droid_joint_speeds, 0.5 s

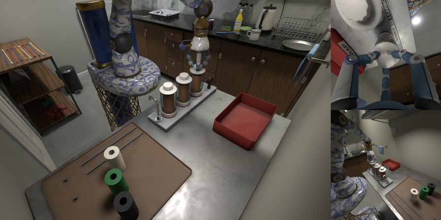R joints 2 17 35 113 -11 54 -87, 411 189 199, 0 1 -100, -57 82 0, 34, tips 0 -23 144, 21 11 145, -24 13 146. Torso joints 578. Base. Camera 818 -453 582, -53 52 -67, 73 69 -4

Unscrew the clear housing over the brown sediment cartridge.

[0.36, 0.12, 0.45, -0.02, -0.21, 0.06, -1.82, 0.87, 0.000, 0.000, 0.000, 0.000, 0.000, 0.000, 0.000, 0.000, 0.000, 0.001, 0.000, 0.000, 0.000]
